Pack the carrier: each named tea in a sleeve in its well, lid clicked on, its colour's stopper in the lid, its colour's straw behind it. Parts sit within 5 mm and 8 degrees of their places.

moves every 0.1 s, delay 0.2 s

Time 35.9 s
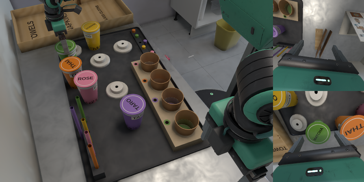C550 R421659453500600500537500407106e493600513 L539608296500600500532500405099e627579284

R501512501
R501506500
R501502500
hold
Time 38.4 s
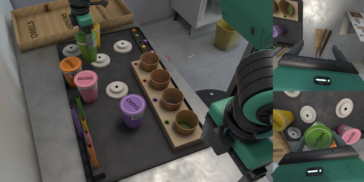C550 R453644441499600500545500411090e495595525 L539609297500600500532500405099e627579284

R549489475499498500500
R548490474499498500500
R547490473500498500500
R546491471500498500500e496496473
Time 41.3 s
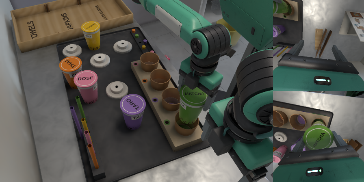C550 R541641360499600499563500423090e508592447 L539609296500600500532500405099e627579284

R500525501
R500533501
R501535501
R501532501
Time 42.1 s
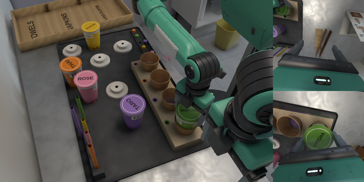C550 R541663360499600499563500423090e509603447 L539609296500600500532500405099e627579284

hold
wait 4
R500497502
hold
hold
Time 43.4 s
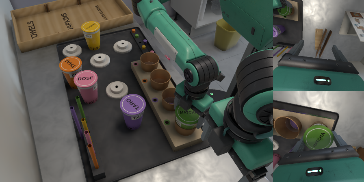C550 R541665360499600499563500423104e509604447 L539609296500600500532500405099e627579284

R500496501
R500489501e500499500
R495479502
R486471504
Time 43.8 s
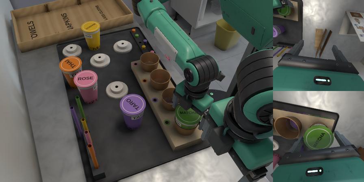C550 R541664360499600500563500423106e509604447 L539609296500600500532500405099e627579284

R473471507
R461477510
R454485512
R451492512
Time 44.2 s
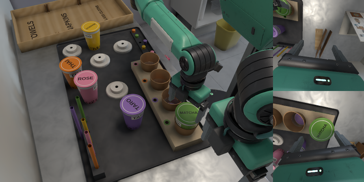C550 R535654361499600499563500423106e507599450 L539609296500600500532500405099e627579284

R451497512
R451502512
R454505511
R461508510
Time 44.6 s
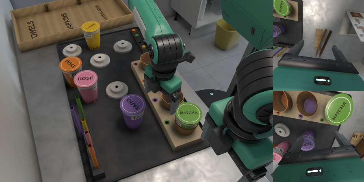C550 R514650366500600499563500423106e502596459 L539609296500600500532500405099e627579284

R471509508
R481509505
R490508503
R496506502
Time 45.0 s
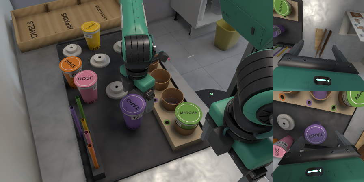C550 R496654371500600499563500423106e499597464 L539609296500600500532500405099e627579284

R499503502
hold
R501499501
hold
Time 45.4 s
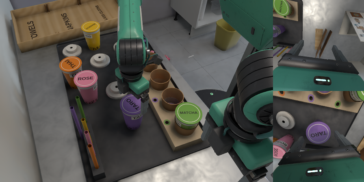C550 R494656371500600499563500423106e499598464 L539609296500600500532500405099e627579284

hold
R501506502501500500500
R501514502
R501518501
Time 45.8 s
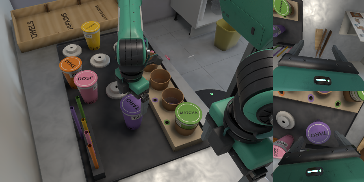C550 R494657371500600500563500423106e500599464 L539609296500600500532500405099e627579284

R501518501
R501513501
R501507501
hold
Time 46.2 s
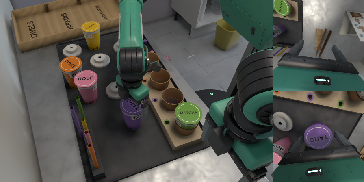C550 R494665371500600500563501423106e500602463 L539609296500600500532500405099e627579284

hold
R501499501500500500481
hold
hold
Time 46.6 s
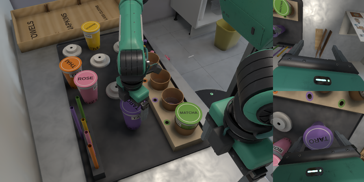C550 R494666371500600500563501423102e500603463 L539609296500600500532500405099e627579284

R500499502499500500495
hold
R501499501500500501500
R501499501
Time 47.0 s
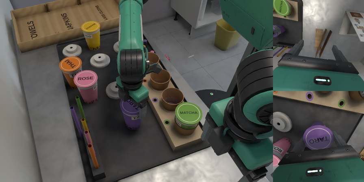C550 R494666371500600500563500423090e500603464 L539609296500600500532500405099e627579284

hold
hold
R500492502
R501482502500499500500
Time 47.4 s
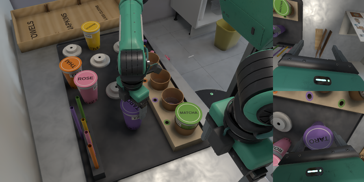C550 R494666371499600500563500423090e500603464 L539609296500600500532500405099e627579284

R505467503500498500500
R511455506500496500500
R520452510500495500500e496483505
R528457513500495500500e496486507
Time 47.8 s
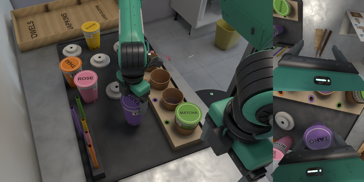C550 R496654372499600500566501425090e499597465 L539609296500600500532500405099e627579284

R536465516499495500500e496487508
R541470518499494500500e496486508
R544477521500494499500
R545485521501494499500
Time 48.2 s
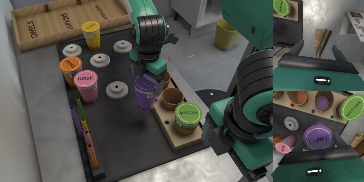C550 R511639378499600499572500430090e497590470 L539608296500600500532500405099e627578284

R541492519500494500500
R536501517500494500500
R525507512500495499500
R514510507500496499500
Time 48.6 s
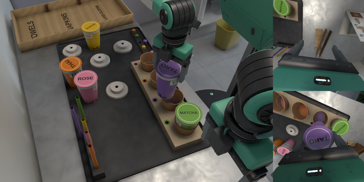C550 R528636385499600500578501437090e496589472 L539608296500600500532500405099e627579284

R506509503
R503505502500499500500
hold
hold
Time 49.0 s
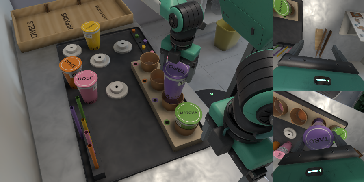C550 R532641386500600500580500440090e496592472 L539609296500600500532500405099e627579284

R501498501
hold
R500498501
hold
R501501501
R501508501
R501519501
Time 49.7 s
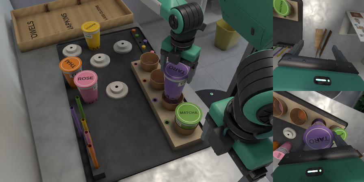C550 R532641386500600500580500440090e496592472 L539609296500600500532500405099e627579284

R501530501
R501535501
R501534502
R501528502
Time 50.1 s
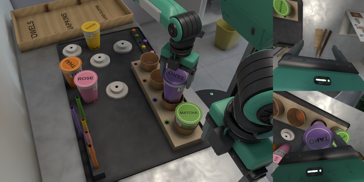C550 R532651386500600500580500440090e497599472 L539609296500600500532500405099e627579284

R501520502
R501512501
R501506501
R501502501
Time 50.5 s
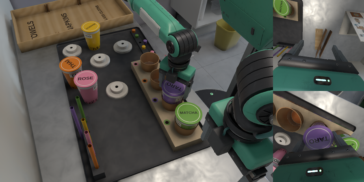C550 R532663386500600500580500440090e497604472 L539609296500600500532500405099e627579284

hold
hold
hold
R500499501500500500516
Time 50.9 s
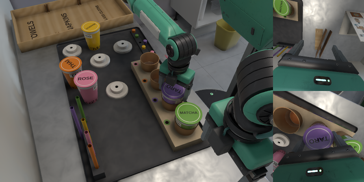C550 R532665386500600500580500440090e498605472 L539609296500600500532500405099e627579284

hold
hold
hold
R501495501
R501487501
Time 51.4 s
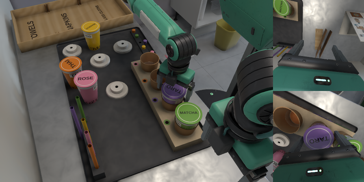C550 R532665386500600500580500440106e498605472 L539609296500600500532500405099e627579284

R496479503500503500500
R488473506500508500500
R476473510500512500500
R462477515500513500500
